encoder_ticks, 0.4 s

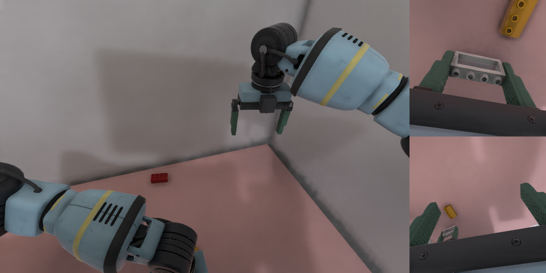R joints 113 23 -78 72 -92 102 -132, 588 -153 315, 0 0 -100, 0 -100 0, 110. L joints 98 19 -111 117 67 -74 118, 316 44 57, -1 0 -100, 25 -97 0, 63. Torso joints 450. Base. Camera 174 -3 634, 77 -3 -63, -3 -100 0
3332,2315,1158,2866,996,3212,549,110,3166,2265,782,3384,2805,1210,3395,63,450,0,0,2048

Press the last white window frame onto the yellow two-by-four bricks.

3335,2315,1159,2867,996,3214,550,110,3233,2472,759,3404,2852,1264,3202,53,448,0,0,2048
